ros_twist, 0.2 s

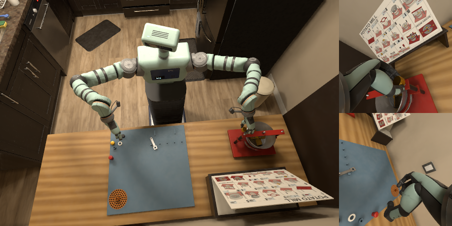R 508 -294 287, 3 -14 -99, 91 42 -3, 28, tips 13 12 90, 13 67 92, 5 36 62. L 544 403 258, 0 -1 -100, -92 -39 1, 20, tips 13 -22 104, 18 -56 106, 3 -55 105. Base. Camera 847 -36 1207, -43 3 -90, 10 99 -1

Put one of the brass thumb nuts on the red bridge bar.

right_twist: {linear: {x: 0.000, y: 0.000, z: 0.000}, angular: {x: 0.00, y: 0.00, z: 0.00}}
right_gripper: {position: 0.028}
right_thumb: {thumb_x: 0.000, thumb_y: 0.000, thumb_z: 0.000}
right_index: {index_x: 0.000, index_y: 0.000, index_z: 0.000}
right_middle: {middle_x: 0.000, middle_y: 0.000, middle_z: 0.000}
left_twist: {linear: {x: 0.040, y: 0.068, z: -0.029}, angular: {x: 0.00, y: 0.02, z: 0.33}}
left_gripper: {position: 0.006}
left_thumb: {thumb_x: 0.000, thumb_y: 0.000, thumb_z: 0.000}
left_index: {index_x: 0.000, index_y: 0.000, index_z: 0.000}
left_middle: {middle_x: 0.000, middle_y: 0.000, middle_z: 0.000}
cmd_vel: {linear: {x: 0.000, y: 0.000}, angular: {z: 0.00}}
